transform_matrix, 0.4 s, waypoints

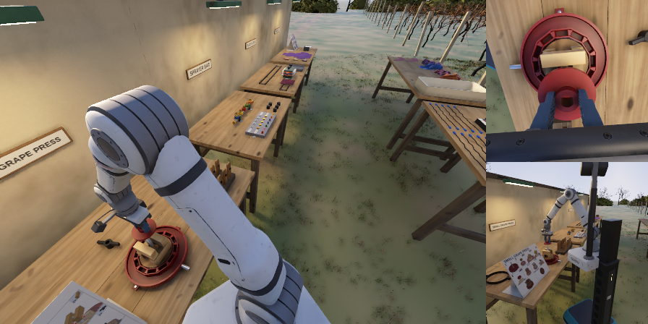R 475 254 221, 1 0 -100, 80 60 1, 31. Base. Camera -5 108 844, 64 -38 -67, -50 -86 0
matrix: -0.605 0.796 0.012 0.475 0.796 0.605 0.001 0.254 -0.007 0.010 -1.000 0.221; gripper: 0.031
base: 0.000 0.000 0.000

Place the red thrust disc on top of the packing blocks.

matrix: -0.605 0.796 0.008 0.463 0.796 0.605 0.002 0.262 -0.004 0.008 -1.000 0.209; gripper: 0.000
base: 0.000 0.000 -0.001
